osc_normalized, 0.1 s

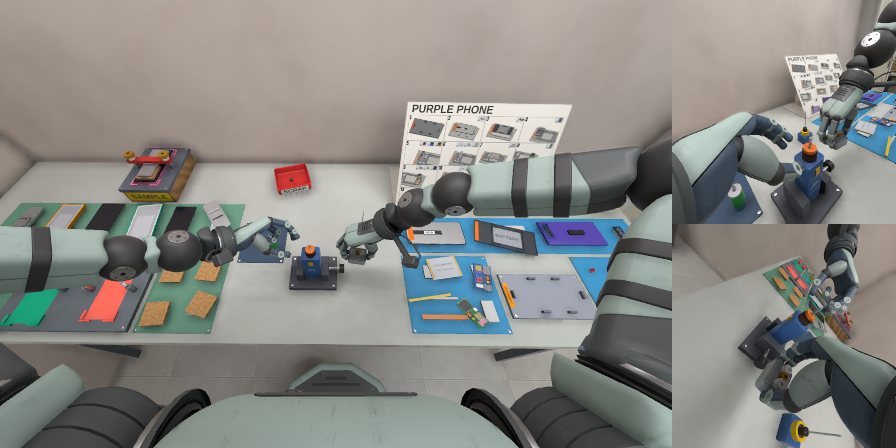R 407 -49 89, -2 -1 -100, 14 99 -1, 37, tips 13 13 105, 20 63 105, 5 63 105, -8 37 47. L 397 100 152, -13 -74 -66, -95 29 -13, 28, tips 13 -20 104, 20 -61 105, 5 -61 105, -8 -34 56. Base. Head 0 55. Camera 126 1 621, 57 0 -82, 0 -100 0

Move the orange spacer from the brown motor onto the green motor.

[0.007, -0.067, -0.110, -0.002, 0.003, -0.032, 0.46, 0.000, 0.000, 0.000, 0.000, 0.000, 0.000, 0.000, 0.000, 0.000, 0.000, 0.000, 0.000, 0.000, -0.020, -0.001, 0.081, -0.034, -0.051, 0.41, -0.001, 0.054, 0.007, 0.001, -0.012, 0.000, 0.000, -0.014, 0.006, 0.000, 0.000, 0.000, 0.000, 0.000, 0.000, 0.000, 0.000]
